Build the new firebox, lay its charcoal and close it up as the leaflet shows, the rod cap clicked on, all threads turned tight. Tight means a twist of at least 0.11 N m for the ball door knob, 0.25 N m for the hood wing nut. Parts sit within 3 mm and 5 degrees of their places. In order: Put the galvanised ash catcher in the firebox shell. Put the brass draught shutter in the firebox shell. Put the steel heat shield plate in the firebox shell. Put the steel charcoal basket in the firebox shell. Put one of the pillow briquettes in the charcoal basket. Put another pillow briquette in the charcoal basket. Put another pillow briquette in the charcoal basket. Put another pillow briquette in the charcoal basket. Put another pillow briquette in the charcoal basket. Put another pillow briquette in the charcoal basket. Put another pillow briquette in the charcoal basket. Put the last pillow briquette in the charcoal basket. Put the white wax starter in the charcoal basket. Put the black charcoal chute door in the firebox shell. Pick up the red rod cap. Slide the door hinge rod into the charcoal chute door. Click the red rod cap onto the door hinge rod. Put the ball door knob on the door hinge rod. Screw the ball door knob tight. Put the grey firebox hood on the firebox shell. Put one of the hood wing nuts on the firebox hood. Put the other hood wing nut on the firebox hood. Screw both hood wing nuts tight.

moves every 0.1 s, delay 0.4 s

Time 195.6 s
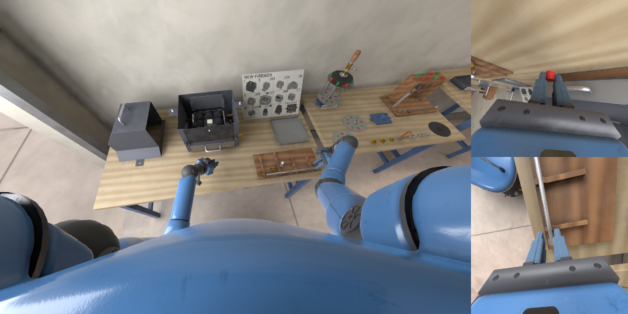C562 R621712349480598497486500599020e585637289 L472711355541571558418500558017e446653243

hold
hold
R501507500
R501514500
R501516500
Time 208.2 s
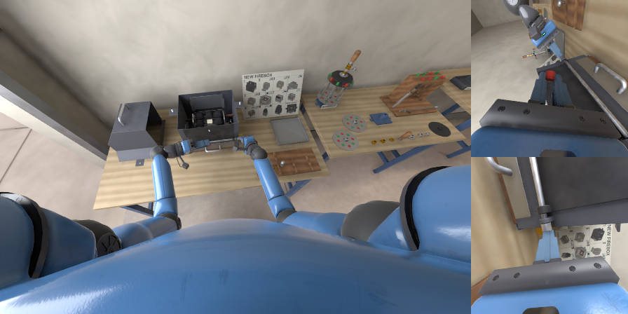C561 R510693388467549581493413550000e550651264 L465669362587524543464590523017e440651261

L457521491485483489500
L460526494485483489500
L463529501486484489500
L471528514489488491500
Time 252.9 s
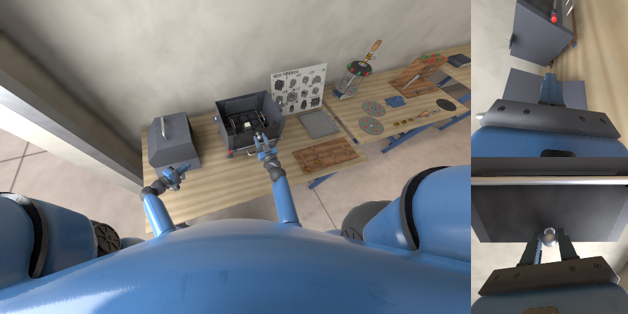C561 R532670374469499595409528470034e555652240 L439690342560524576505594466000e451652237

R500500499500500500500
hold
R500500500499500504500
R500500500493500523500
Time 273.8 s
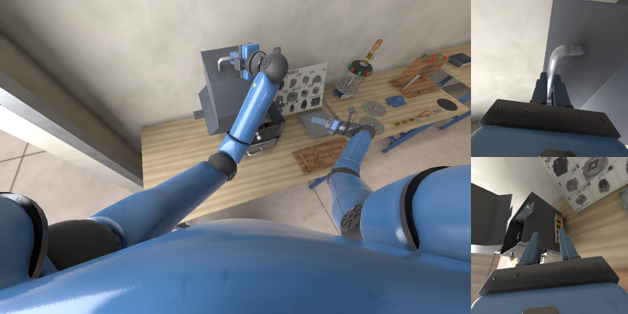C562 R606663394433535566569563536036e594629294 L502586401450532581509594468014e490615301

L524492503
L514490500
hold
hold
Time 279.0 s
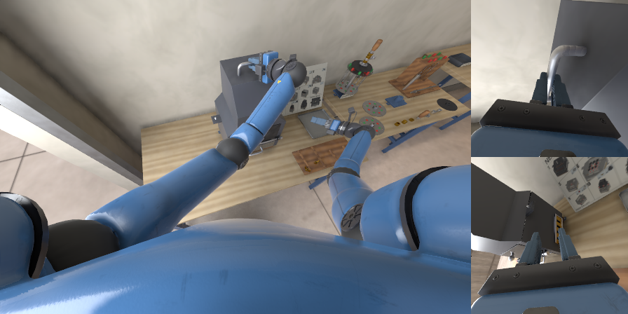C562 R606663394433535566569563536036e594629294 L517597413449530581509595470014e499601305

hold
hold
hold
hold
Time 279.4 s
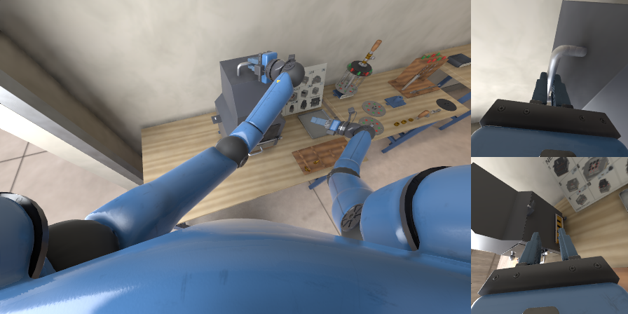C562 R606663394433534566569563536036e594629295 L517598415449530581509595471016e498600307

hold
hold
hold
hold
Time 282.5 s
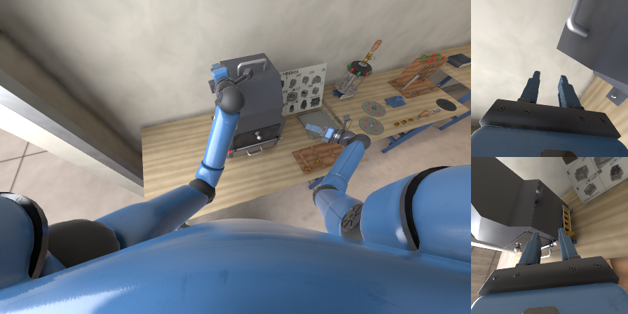C561 R596662383433534566569563537036e583641283 L481595394476523594521596482038e471636289

L467537469498507510500
L472542470496506509500
L475545471495505509500
L479549472494504508500
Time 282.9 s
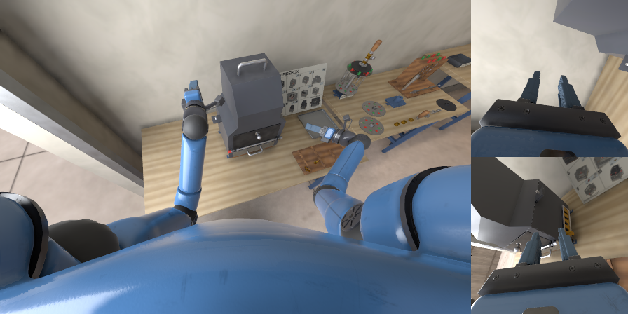C562 R596662383433534566569563537036e584641283 L461605381486516598507599484038e455648269

L482550472493504506500
L484549471493503505500
L486546471493502505500
L489537476494502504500
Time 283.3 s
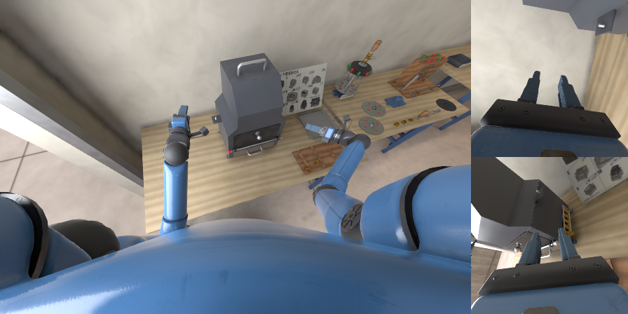C561 R596662383433534566569563537036e583641283 L448624368493521597491597478038e447653245

L492525484496501502500
L496513492
hold
hold
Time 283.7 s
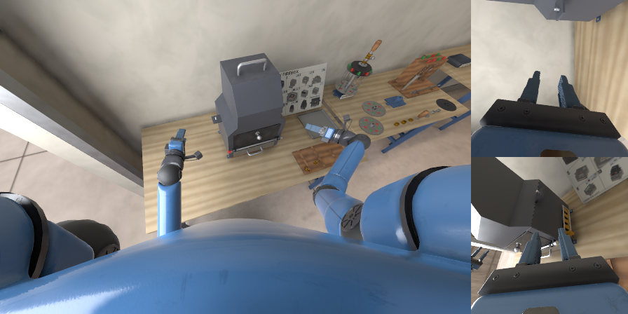C561 R596662383433534566569563537036e583641283 L442645355495531595482593469038e447651224

hold
hold
B500496500
B500489500
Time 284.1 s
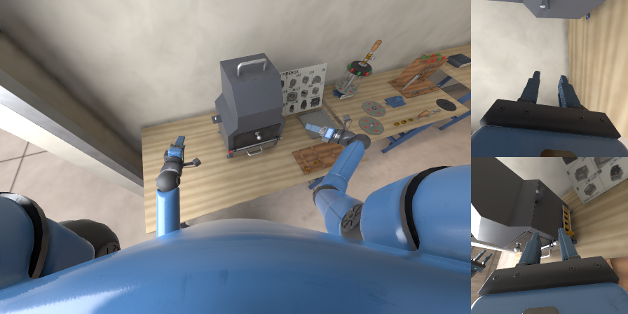C562 R596662383434534566569563537036e583641283 L440650352495533594481592467038e448650219

B501480499
B501472499
B501465499
B501459499
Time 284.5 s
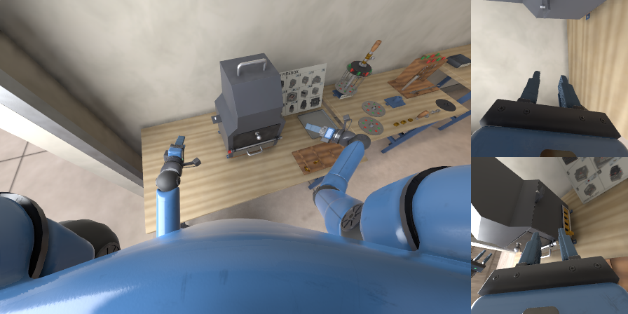C561 R597662383434534566569562537036e584641283 L440650352495533594481593467038e449650219

B501454499
B501450499
B501447499
B501446498
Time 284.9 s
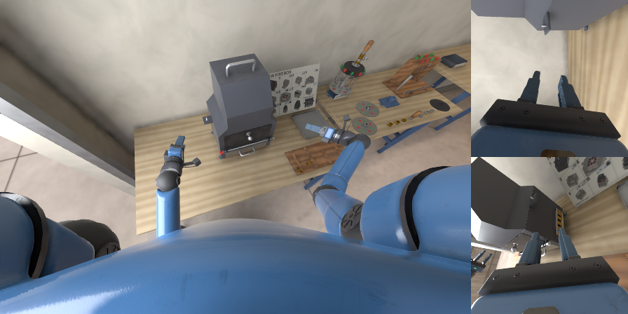C562 R596662383434534566569563537036e581641283 L440650352495533594481592467038e446650219

B501445498
B501445498
B502447499
B502450499
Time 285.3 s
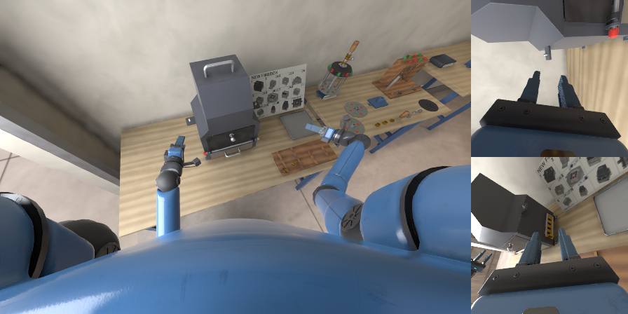C561 R596662383434534566569563537036e581641283 L440650352495533594481592467038e446650219

B501455499
B500460499
B501465499
B501472499
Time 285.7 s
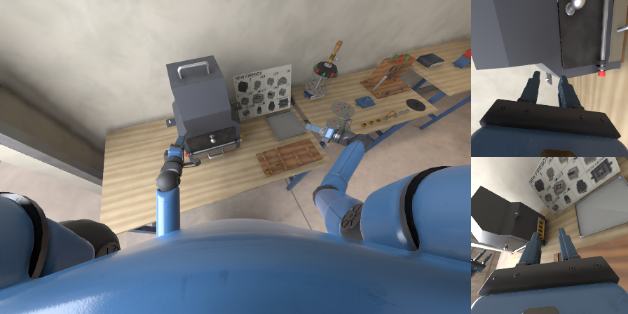C561 R596663383433534566569563537036e580641283 L440650352495533594481592467038e445650219

B500480499
B500488499
B500495500
hold
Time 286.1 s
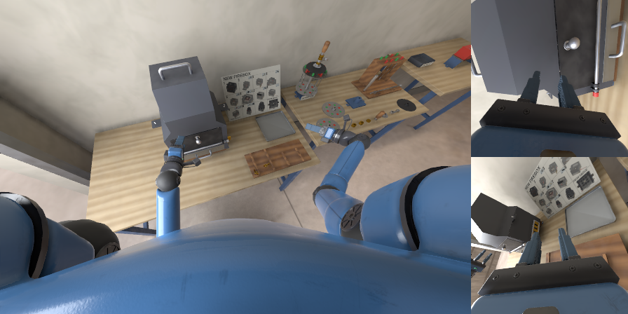C561 R596663383433534566569563537036e581641283 L440650352495533594481592467038e446650219

hold
hold
hold
hold
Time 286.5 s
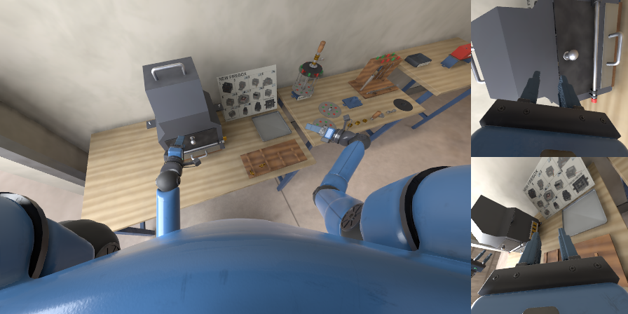C562 R596663383433534566569563537036e583641283 L440650352495533594481592467038e447650219

hold
hold
hold
L511509501495503500478
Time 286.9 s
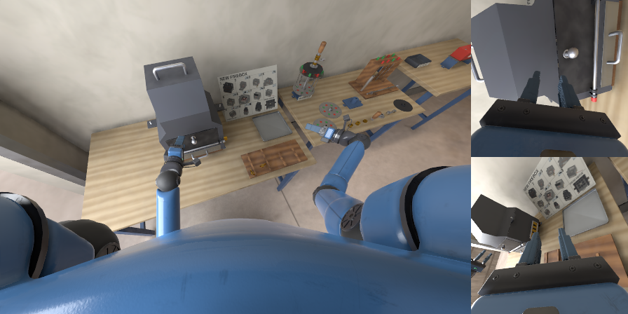C561 R596662383434534566569563537036e583641283 L440650352495533594481592467038e448650219

L525519503489506500500
L538528503484509501500
L546534502480511502500
L550537500478512502500
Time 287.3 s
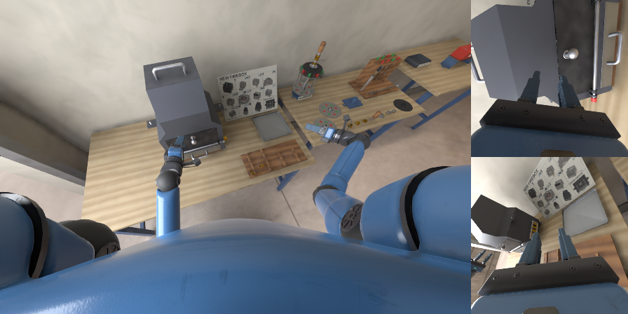C561 R596662383434534566569563537036e583641283 L441651352496534594481592466038e448650219

L551538498478512503500
L551538497478512505500
L551537496478513506500
L552535495479513506500
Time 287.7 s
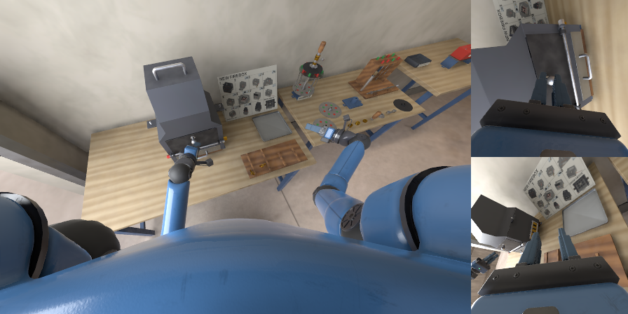C561 R596662383434534566569563537036e583641283 L458664353507557582473580447016e445651227

L552534494480512506500
L551532493480512507500
L552530492480513508500
L552528491481513509500
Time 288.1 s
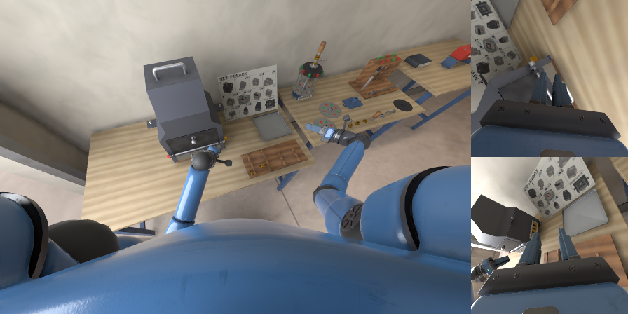C561 R596662383434534566569563537036e583641283 L481681352514581557456556430016e447653243

L551526489482513509500
L547527488484512508500
L541528488486510507500
L527525490490507505500
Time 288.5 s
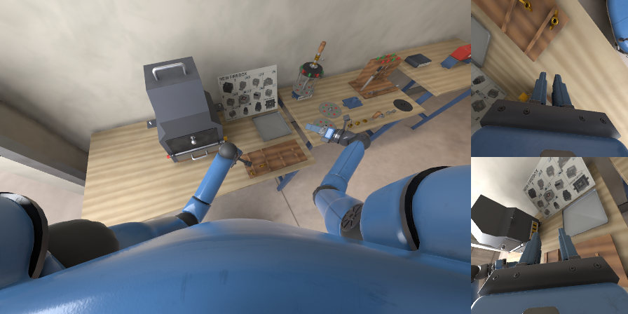C562 R596662383434534566569563537036e583641283 L504695348511596527437528428016e457650261

L513521494495504502500
L504513497498501500500
L500504499499500500500
hold
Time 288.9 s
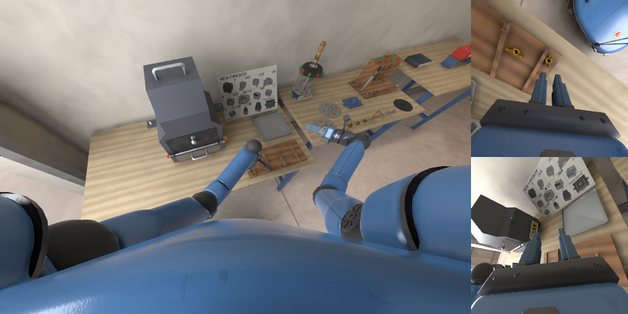C562 R596663383434534566569563537036e583641283 L524707344501600503423503436016e473641277

hold
L501510500
L501520500
L501521500
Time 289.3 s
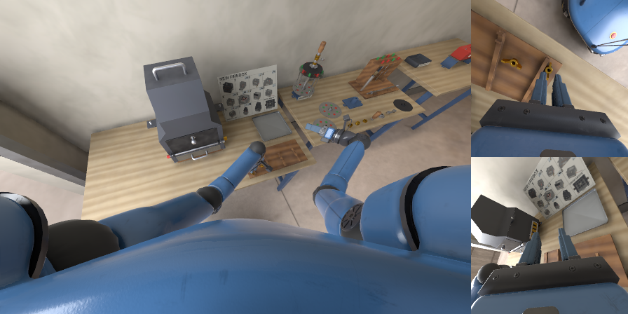C561 R596662383434534566569563537036e583641283 L526712343500600500422500438016e478638281

L500516500501501499500
L500509500
hold
hold
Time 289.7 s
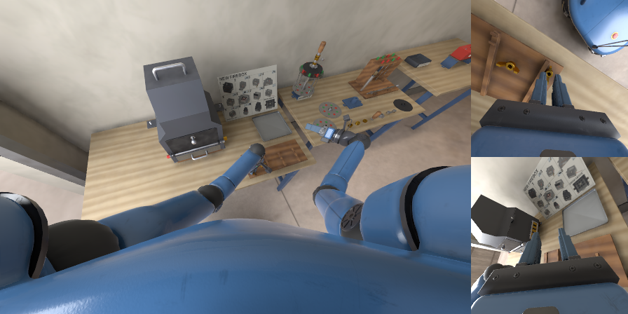C561 R596662383434534566569563537036e583641283 L526718342500600499422499437016e478637282

L500500499500499500484
hold
hold
hold
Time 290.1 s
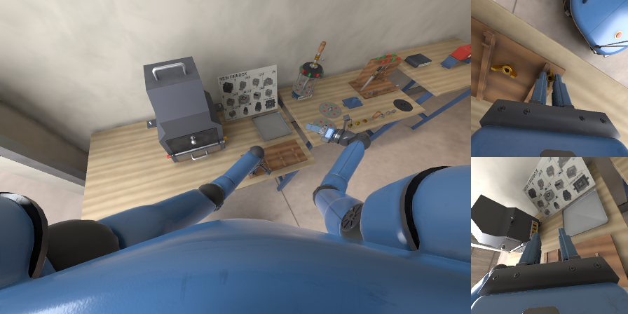C562 R596662383434534566569563537036e583641283 L527721343501600500421501438016e479636283

hold
hold
hold
hold
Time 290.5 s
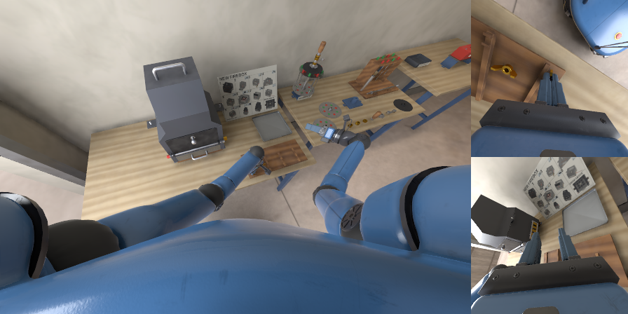C562 R596662383434534566569563537036e583641283 L527721342501600500422501437003e479636283

L500486500
L499473500
L494472500500499501500
L487478499500497501500
L473488498501494501500
L459497497501490502500
L448503496502487502500
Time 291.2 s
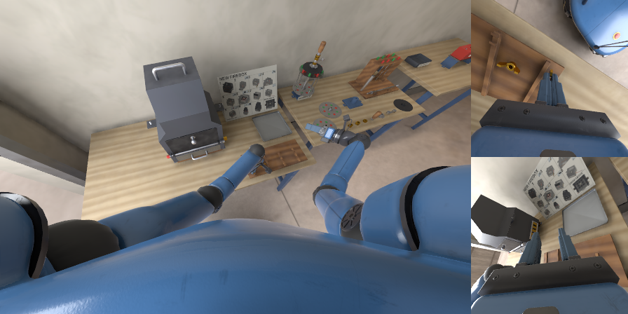C562 R596663383433534566569563537036e583641283 L527716342501600500422501437003e477638281

L441505496502486502500
L439505494502485501500
L440505494503485500500
L440505494504485500500
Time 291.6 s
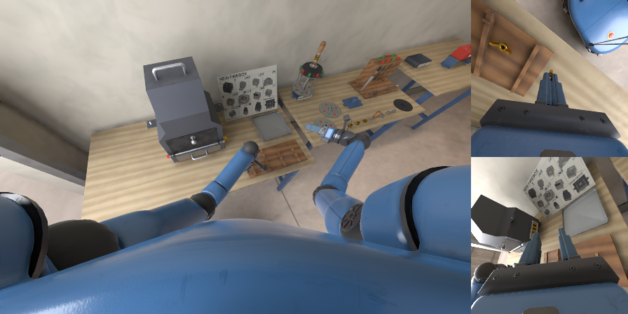C562 R596663383433534566569563537036e583641283 L515710342499600501428500430003e470643276

L440504494504485500500
L440502493504486499500
L440502493504486498500
L442501493505486498500
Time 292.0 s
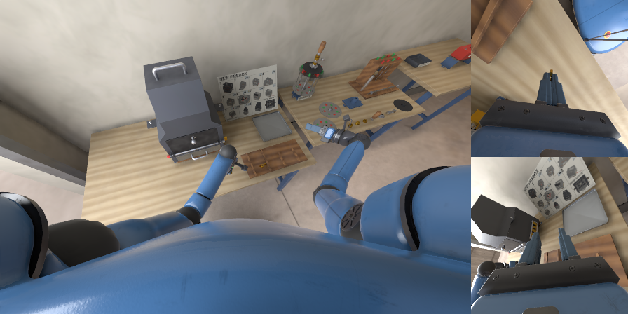C562 R596662383433534566569563537036e583641283 L489712340498600505446503416003e457650264

L446500493506486498500
L457499494505489499500
L470499496504493499500
L485499498502497500500
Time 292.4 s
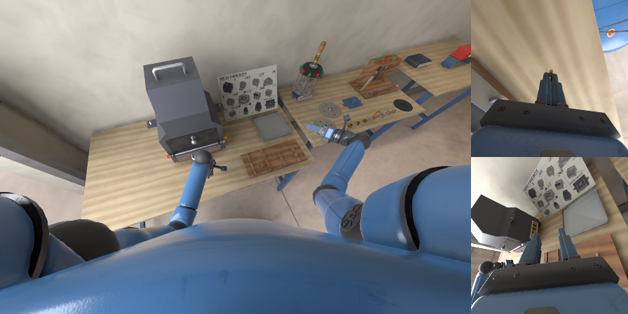C562 R596662383433534566569563537036e583641283 L462713337499599510466509406003e448652252

L495500499
hold
hold
hold
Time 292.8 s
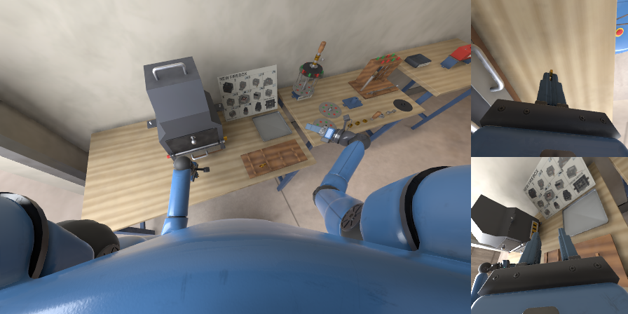C561 R596662383433534566569563537036e583641283 L443713334500598517482517403003e447653244

hold
B501501505
B506504518
B512507535
B516510550
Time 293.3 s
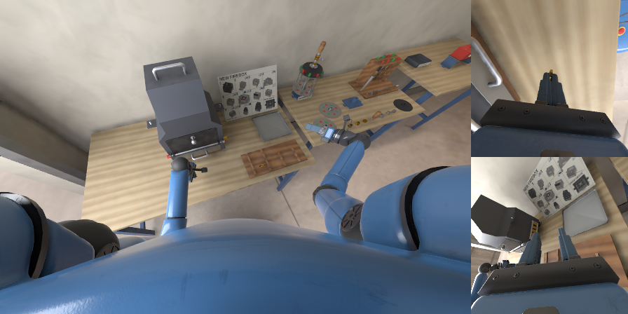C562 R596662383434534566569563537036e583641283 L441713334499598518483517403003e446653243

B518513558
B519513558
B517511551
B512508539
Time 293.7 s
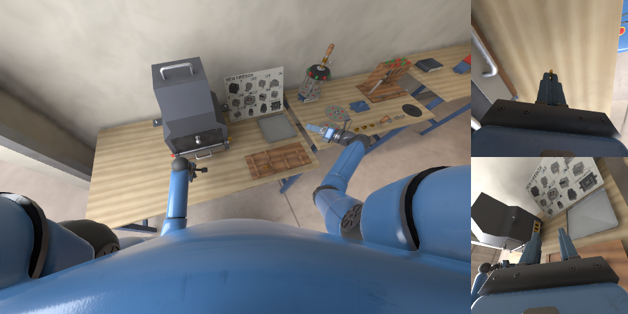C561 R596662383433534567569563537036e582641284 L440712335498598518483517403003e445653245

B506504522
hold
hold
hold
